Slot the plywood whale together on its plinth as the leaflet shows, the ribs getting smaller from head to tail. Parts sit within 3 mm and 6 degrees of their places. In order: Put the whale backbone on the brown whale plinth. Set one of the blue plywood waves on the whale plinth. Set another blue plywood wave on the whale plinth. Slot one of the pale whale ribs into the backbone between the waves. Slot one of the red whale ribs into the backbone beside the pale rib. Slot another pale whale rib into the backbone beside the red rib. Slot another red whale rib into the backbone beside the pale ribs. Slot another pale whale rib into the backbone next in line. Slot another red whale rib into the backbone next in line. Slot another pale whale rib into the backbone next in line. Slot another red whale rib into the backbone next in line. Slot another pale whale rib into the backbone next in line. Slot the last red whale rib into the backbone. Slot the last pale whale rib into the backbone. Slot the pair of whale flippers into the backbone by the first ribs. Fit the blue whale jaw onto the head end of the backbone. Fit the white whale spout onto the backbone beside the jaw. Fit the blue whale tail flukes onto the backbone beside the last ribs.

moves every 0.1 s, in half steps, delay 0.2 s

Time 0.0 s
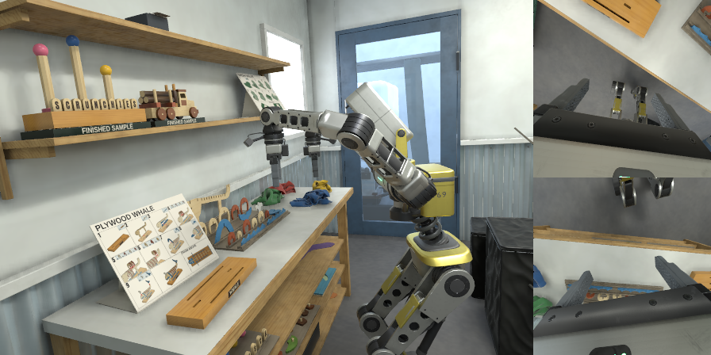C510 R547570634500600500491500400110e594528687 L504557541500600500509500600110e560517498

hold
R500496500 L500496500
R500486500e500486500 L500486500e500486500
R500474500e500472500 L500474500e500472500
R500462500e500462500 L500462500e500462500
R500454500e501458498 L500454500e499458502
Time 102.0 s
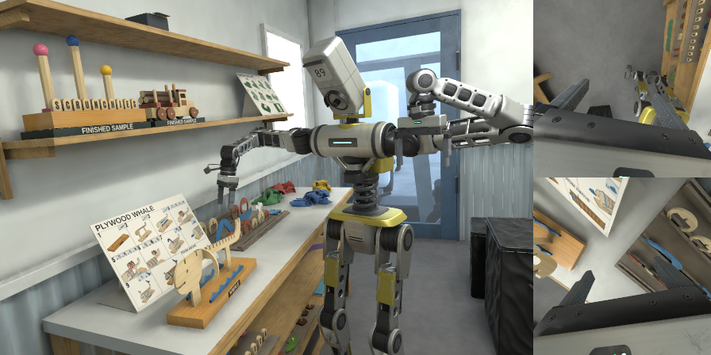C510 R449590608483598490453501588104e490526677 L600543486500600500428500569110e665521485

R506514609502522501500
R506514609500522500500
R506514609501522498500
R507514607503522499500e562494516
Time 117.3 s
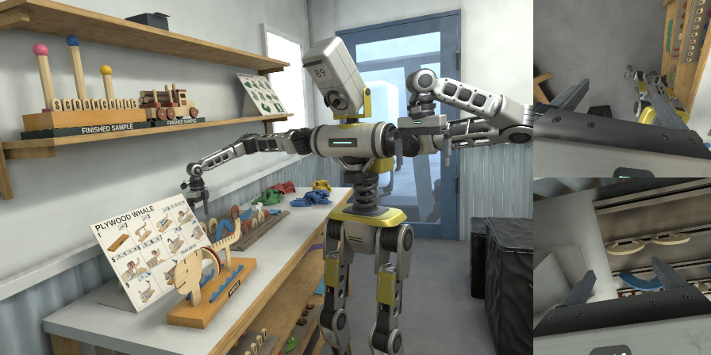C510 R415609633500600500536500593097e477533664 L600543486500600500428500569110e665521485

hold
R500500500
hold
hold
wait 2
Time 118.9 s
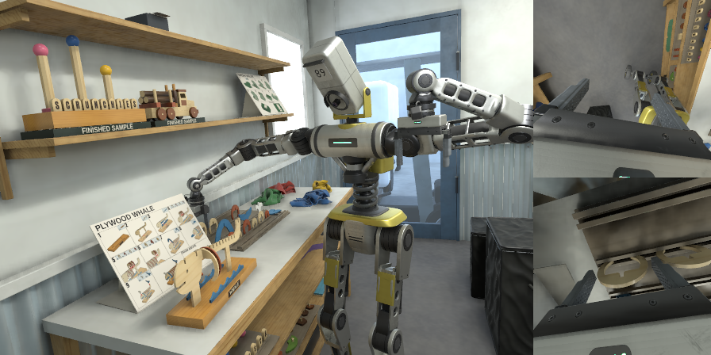C510 R413626636500600500540500592097e474539659 L600543486500600500428500569110e665521485

hold
hold
R500500500500500500460
R500500500500500500460
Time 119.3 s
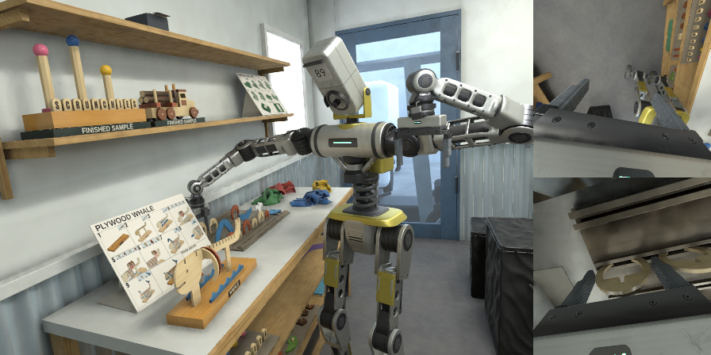C510 R413628636500600500540500592097e473539658 L600543486500600500428500569110e665521485

R500500500500500500460
R500500500500500500490
R500500500500500500490
R500500500500500500490
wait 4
R500484500
R501468498
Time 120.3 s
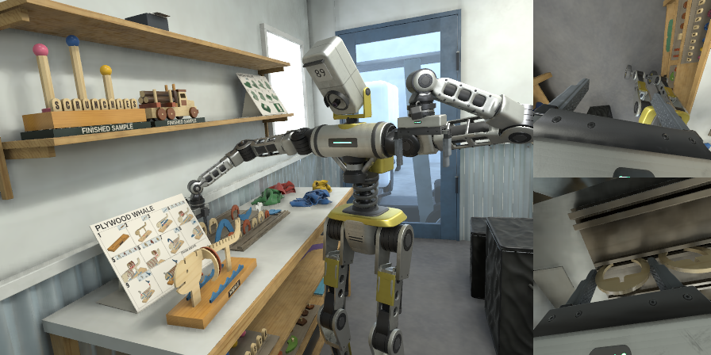C510 R413628636500600500540500592086e473539658 L600543486500600500428500569110e665521485

R505446491500498500500
R514434482500492500500
R530434459500482500500
R544444437500474500500
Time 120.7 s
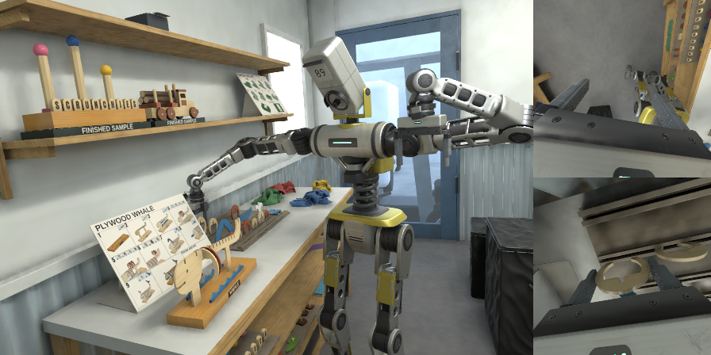C510 R414619635500600500539500592086e475537660 L600543486500600500428500569110e665521485

R551454422501468498500
R555464417501466498500
R553468414499464497500
R550470411498464499500
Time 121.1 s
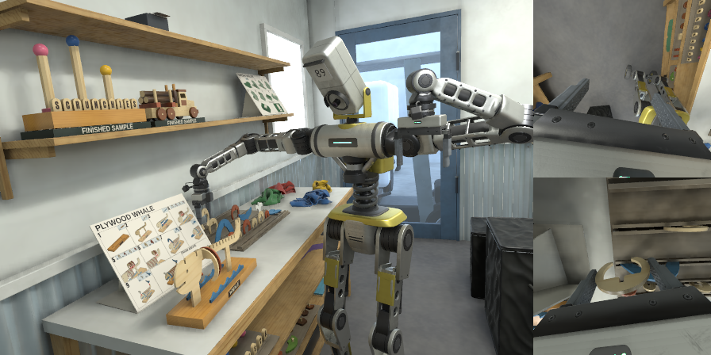C510 R424608621500600501519500598086e478533665 L600543486500600500428500569110e665521485

R548472411500464500500
R545472409501464498500
R539472408501464498500
R538474405498464499500
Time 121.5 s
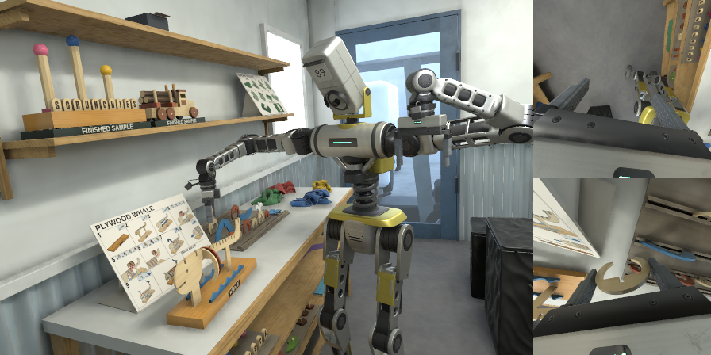C510 R435601602500600501492499600086e475534662 L600543486500600500428500569110e665521485

R534472404498464499500e468508443
R529472404500464500500e467508432
R526472403500464500500
R525476405500464500500
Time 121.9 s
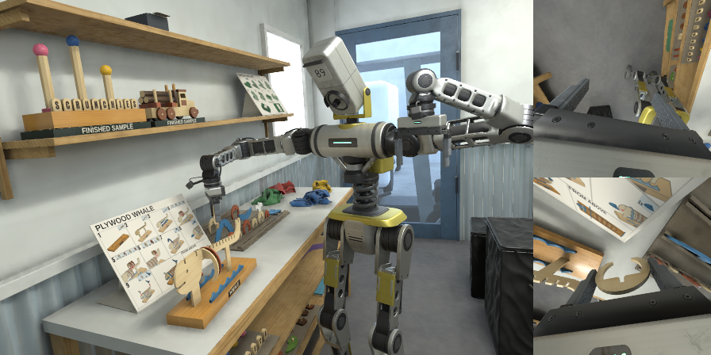C510 R442595581500600500465500594086e469537651 L600543486500600500428500569110e665521485

R521476404500464500500
R515474402500464500500
R510476398500464500500
R506480399498464499500
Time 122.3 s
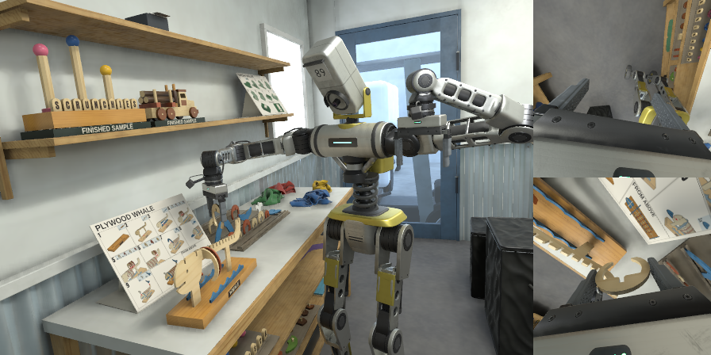C510 R447590560500600501441500581086e463539633 L600543486500600500428500569110e665521485

R502484398498464499500
R498486398499464502500
R494488397499464502500
R491488398499464502500
